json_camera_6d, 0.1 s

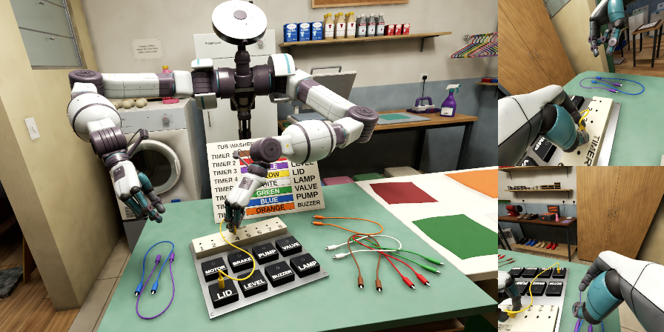R -253 129 750, 55 76 35, 11 35 -93, 14, tips 22 34 153, 23 82 155, 9 54 92. L -43 185 845, -13 92 37, 41 -29 86, 0, tips 24 -44 153, 26 -71 155, 9 -56 79. Base. Camera 536, -7 -93 -35
{"right": {"position": [-0.253, 0.129, 0.750], "rotation": [0.826, -0.553, -0.108, 0.110, 0.347, -0.931], "gripper": 0.014, "thumb": [0.022, 0.034, 0.153], "index": [0.023, 0.082, 0.155], "middle": [0.009, 0.054, 0.092]}, "left": {"position": [-0.043, 0.185, 0.845], "rotation": [-0.904, -0.260, 0.340, 0.409, -0.293, 0.864], "gripper": 0.000, "thumb": [0.024, -0.044, 0.153], "index": [0.026, -0.071, 0.155], "middle": [0.009, -0.056, 0.079]}, "base": [0.000, 0.000, 0.000]}

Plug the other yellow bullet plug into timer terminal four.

{"right": {"position": [-0.253, 0.129, 0.750], "rotation": [0.826, -0.553, -0.108, 0.111, 0.347, -0.931], "gripper": 0.014, "thumb": [0.021, 0.033, 0.154], "index": [0.023, 0.082, 0.155], "middle": [0.009, 0.055, 0.092]}, "left": {"position": [-0.043, 0.189, 0.846], "rotation": [-0.904, -0.259, 0.340, 0.409, -0.295, 0.864], "gripper": 0.000, "thumb": [0.028, -0.065, 0.146], "index": [0.028, -0.050, 0.146], "middle": [0.009, -0.056, 0.078]}, "base": [0.000, 0.000, 0.000]}
